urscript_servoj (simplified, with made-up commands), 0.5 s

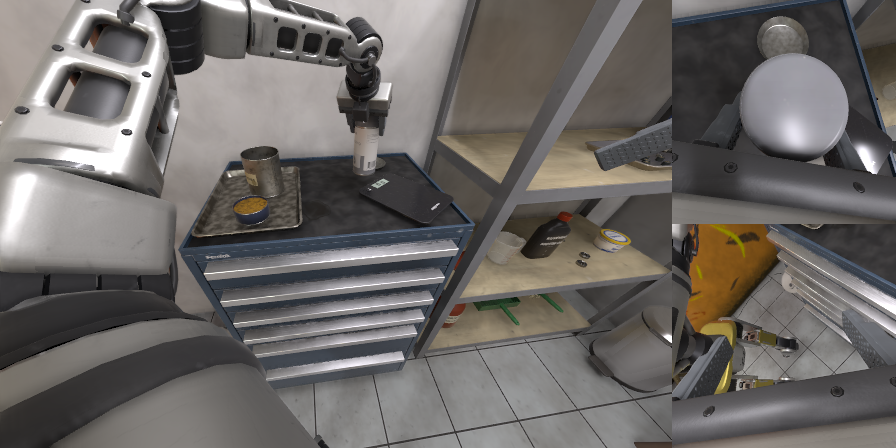R joints 94 33 -56 94 -50 89 -23, 370 -28 282, -27 70 -66, 96 21 -18, 110. L joints -46 140 38 75 -80 55 48, 623 383 178, 55 21 -81, 36 -93 0, 65. Torso joints 429. Camera 106 55 353, 59 50 -63, 64 -77 0
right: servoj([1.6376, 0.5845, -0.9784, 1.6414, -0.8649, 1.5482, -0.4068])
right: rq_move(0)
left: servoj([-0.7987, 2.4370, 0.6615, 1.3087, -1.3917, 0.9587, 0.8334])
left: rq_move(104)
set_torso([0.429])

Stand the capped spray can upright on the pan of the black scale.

right: servoj([1.6371, 0.5851, -0.9784, 1.6439, -0.8654, 1.5467, -0.4059])
left: servoj([-0.8862, 2.5526, 0.7786, 1.3554, -1.3410, 0.8585, 0.7134])
left: rq_move(146)
